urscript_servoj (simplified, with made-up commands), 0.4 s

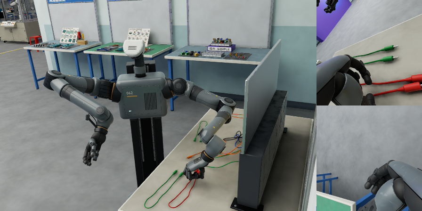R joints 111 82 -112 130 -127 71 58, 543 -241 204, 97 4 -23, -17 -55 -82, 37, tips 17 20 124, 26 73 124, 6 74 125, -13 40 67. L joints 30 66 -34 103 103 -71 -62, 513 243 26, -1 0 -100, 0 100 0, 7, tips 17 -30 108, 25 -64 110, 6 -44 75, -13 -40 67. Torso joints 661. Base. Camera 1688 89 921, -92 0 -39, 3 100 -6
right: servoj([1.9411, 1.4341, -1.9577, 2.2612, -2.2209, 1.2311, 1.0046])
right: rq_move(158)
right: set_thumb([0.017, 0.020, 0.124])
right: set_index([0.026, 0.073, 0.124])
right: set_middle([0.006, 0.074, 0.125])
right: set_ring([-0.013, 0.040, 0.067])
left: servoj([0.5203, 1.1548, -0.5996, 1.7939, 1.7926, -1.2377, -1.0749])
left: rq_move(236)
left: set_thumb([0.017, -0.030, 0.108])
left: set_index([0.025, -0.064, 0.110])
left: set_middle([0.006, -0.044, 0.075])
left: set_ring([-0.013, -0.040, 0.067])
set_torso([0.661])
set_base([0.000, 0.000, 0.0000])

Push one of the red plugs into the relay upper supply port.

right: set_middle([0.006, 0.073, 0.125])
right: set_ring([-0.013, 0.041, 0.068])
left: servoj([0.4751, 1.1611, -0.6033, 1.8043, 1.7818, -1.2088, -1.1012])
left: rq_move(237)
left: set_index([0.025, -0.061, 0.108])
left: set_middle([0.006, -0.043, 0.075])
set_base([0.000, 0.000, -0.0001])
